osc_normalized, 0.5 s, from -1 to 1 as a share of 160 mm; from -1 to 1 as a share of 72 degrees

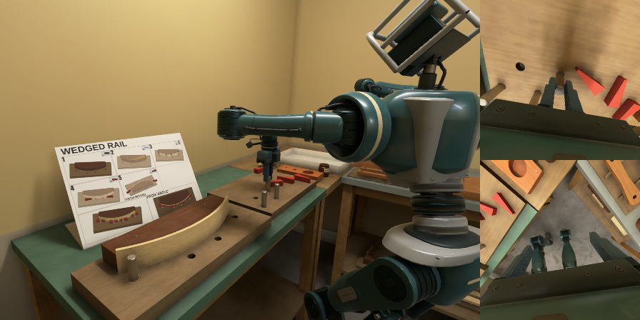R 391 -143 251, 0 0 -100, 0 -100 0, 110. L 433 256 86, -1 0 -100, 56 -83 0, 18. Base. Camera -487 716 437, 91 -33 -26, -34 -94 2

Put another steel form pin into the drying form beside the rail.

[0.000, 0.000, 0.000, 0.000, 0.000, 0.000, -1.00, -0.210, 0.199, 0.549, 0.007, -0.003, 0.000, 0.99, 0.000, 0.000, 0.000]
